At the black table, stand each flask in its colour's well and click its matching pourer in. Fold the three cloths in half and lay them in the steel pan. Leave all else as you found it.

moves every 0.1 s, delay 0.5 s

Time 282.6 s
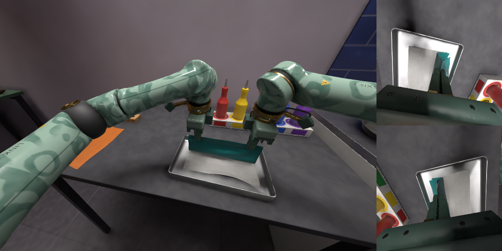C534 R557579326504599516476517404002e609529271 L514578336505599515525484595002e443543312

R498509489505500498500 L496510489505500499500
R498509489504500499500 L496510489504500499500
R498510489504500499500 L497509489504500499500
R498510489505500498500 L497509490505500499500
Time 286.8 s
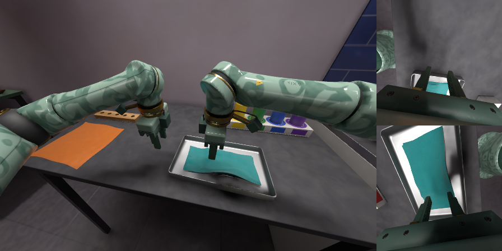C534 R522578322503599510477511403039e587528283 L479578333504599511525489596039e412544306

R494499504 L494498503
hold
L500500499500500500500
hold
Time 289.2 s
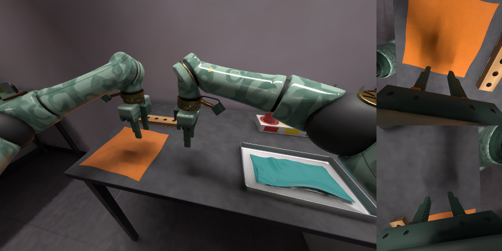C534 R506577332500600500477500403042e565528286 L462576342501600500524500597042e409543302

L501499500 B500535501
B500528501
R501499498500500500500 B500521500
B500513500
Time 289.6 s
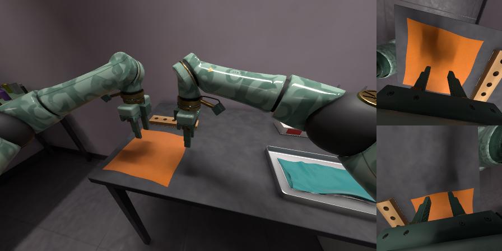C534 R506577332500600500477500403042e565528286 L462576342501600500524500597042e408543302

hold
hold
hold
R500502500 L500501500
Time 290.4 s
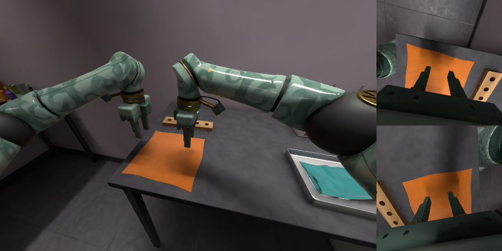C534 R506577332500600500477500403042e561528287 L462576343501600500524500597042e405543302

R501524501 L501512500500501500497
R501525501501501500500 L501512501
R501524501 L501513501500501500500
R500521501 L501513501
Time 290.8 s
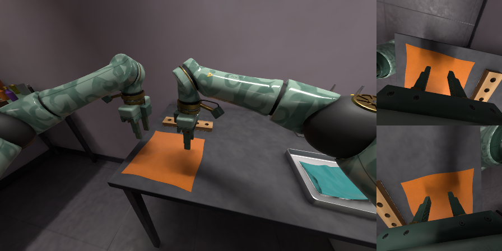C534 R506579332500600500477500403042e562530287 L462577343501600500524500597042e406543302

R500517501 L501513501
R500512500 L501510501
R500508499 L500508500
R500505499 L500505500
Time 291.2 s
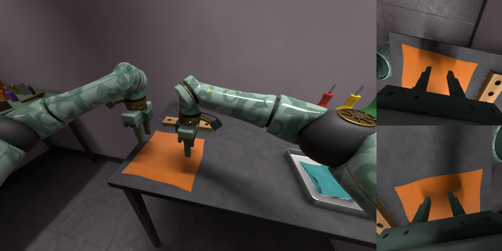C534 R506591333500600500475500403042e563536288 L463583343501600500525500597039e406547302

R500505499 L500503500500501501500
R500504500
R500503500
R500503500 L500500499
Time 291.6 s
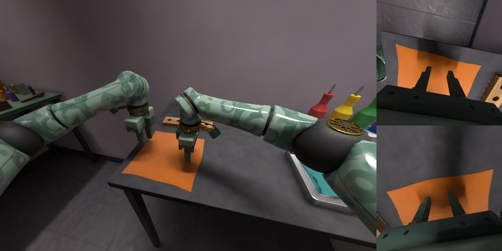C534 R506598333500600500475500403042e563540289 L463588344501600500526500597039e406550302

hold
hold
L500499500
hold
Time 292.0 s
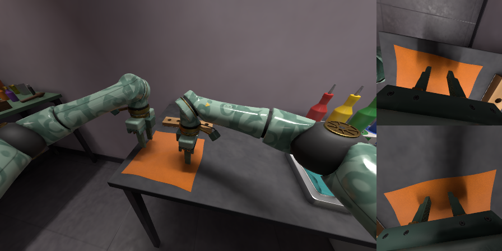C534 R506599333500600500475500403042e563542289 L463589344500600500527500596039e407551303

hold
R500503500500500500494
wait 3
R500503499500500500494
hold
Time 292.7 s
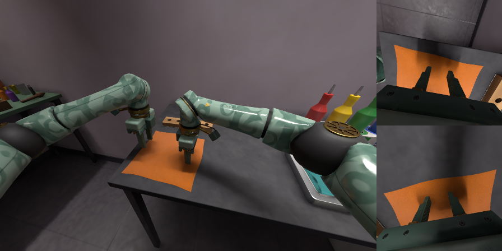C534 R506599333500600500475500403042e563542289 L463589344500600500527500596039e406551303

R500503500500500500493
hold
R500504500500500500495
hold
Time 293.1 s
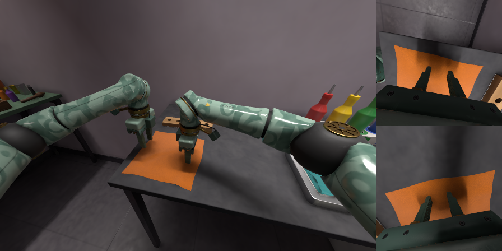C534 R506599333500600501475500403032e563542289 L463589344500600500527500596039e407551303

R500503500500500500493
hold
R500504500500500500494
hold
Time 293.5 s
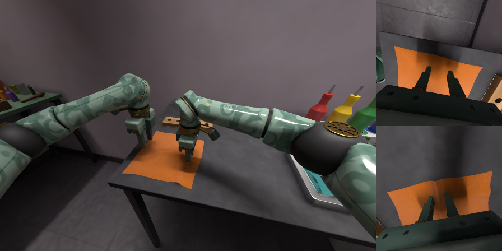C534 R506599333500600501475500403021e564542289 L463589344500600500527500596039e406551303

R501503499500500500497
hold
hold
hold
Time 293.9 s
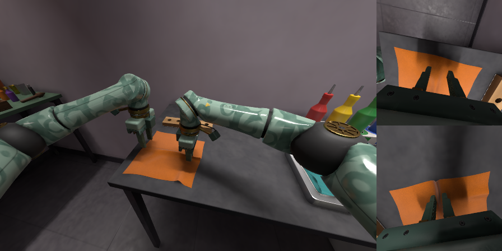C534 R506599333500600501475501403009e563542289 L463589344500600500527500596039e406551303

hold
hold
hold
hold
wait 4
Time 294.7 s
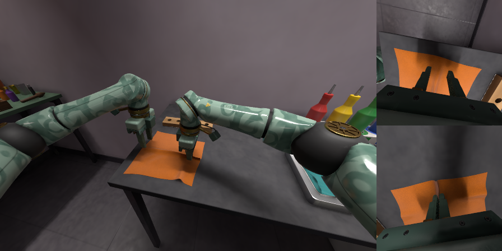C534 R506599333500600501475501403004e564542289 L463589344500600500527500596039e407551303

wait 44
L501502500
L501504500
L502508500500500499500
L503510499
R500504500500500499495 L503512499
L503511500501499500500
L501509500
L500507500
L500506500
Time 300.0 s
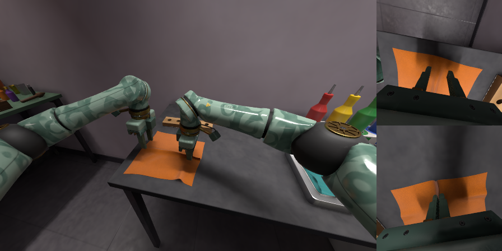C534 R506599333500600501475501403004e564542289 L464591344500600500527500596039e407553303

L500505500
L500504500
L500504500
L500503500
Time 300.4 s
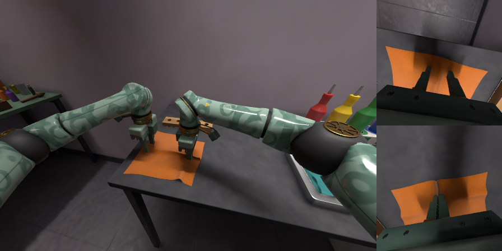C534 R506599333500600501475501403002e563542289 L465596344501600501526499597039e407556302

L500504500500500500497
L500504500500500500509
hold
hold
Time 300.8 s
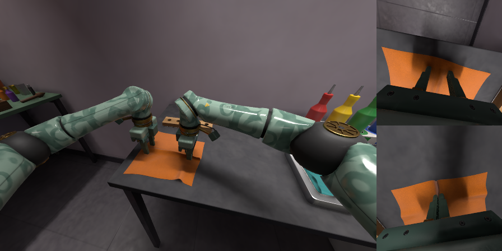C534 R506599333500600501475501403002e563542289 L465598344501600501526499597039e407557302

hold
hold
L500504500500500499490
hold
L500504501500500500509
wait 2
L500504500500500500493
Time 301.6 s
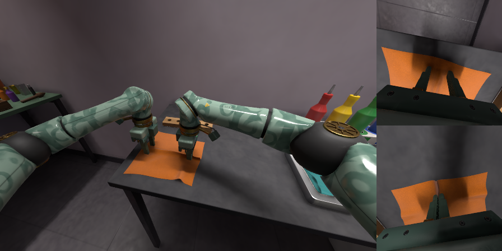C534 R506599333500600501475501403002e563542289 L465598344501600501526499597038e407557302

hold
hold
hold
L500504500500500499493
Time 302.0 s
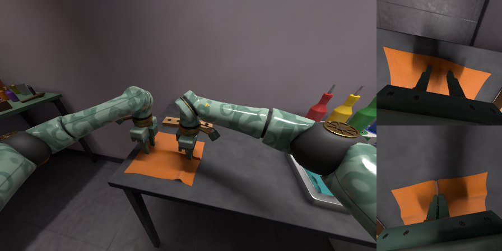C534 R506599333500600501475501403002e563542289 L465598344501600500526500596038e407557302

hold
L500504500500500500493
hold
L500504501500500500494
hold
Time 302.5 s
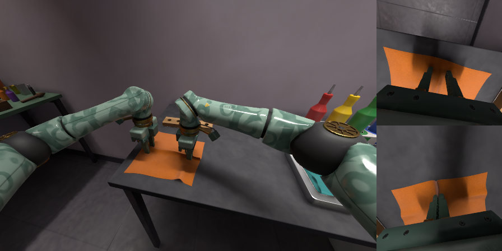C534 R506599333500600501475501403002e563542289 L465598344501600500526500596032e407557303

L500504501500500500494
hold
L500504500500500500497
hold
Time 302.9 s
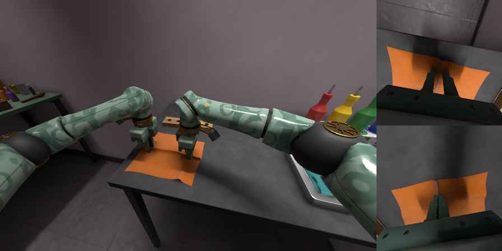C534 R506599333500600501475501403002e563542289 L465598344501600500526500596020e407557302

hold
hold
hold
hold
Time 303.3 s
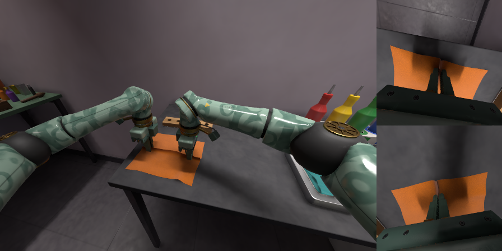C534 R506599333500600501475501403002e563542289 L465598344501600500527500596007e407557303

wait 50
R501502499 L499502500
R501499500 L499500500
R500495500499500500500 L500496500
R500490499 L500490500
R500485499 L500484500
R501481499 L500482499
R500479500 L500480499
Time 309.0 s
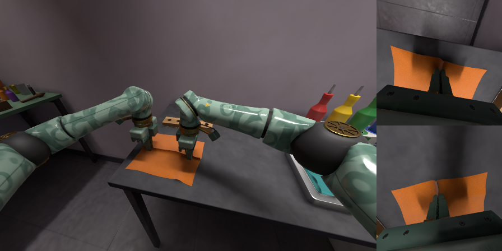C534 R506599333500600501475501403002e564542289 L465598344501600500527500596002e407557302

R500478500 L499478500
R500477499 L499476500
R501476499 L500476499
R501476499 L500476499
